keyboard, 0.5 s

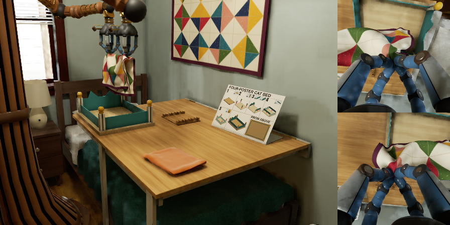R -251 171 1801, 0 100 0, 9 0 100, 3, tips 0 -13 176, 14 0 175, 4 10 173, -8 -2 173. L -387 171 1965, 0 100 -1, -100 0 8, 5, tips 0 14 175, 11 -4 172, -2 -11 174, -11 5 174. Base. Camera 645, 0 29 96, 100 -2 0

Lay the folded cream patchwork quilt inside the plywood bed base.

R> x3 L> x5 B 34 103 -4.6
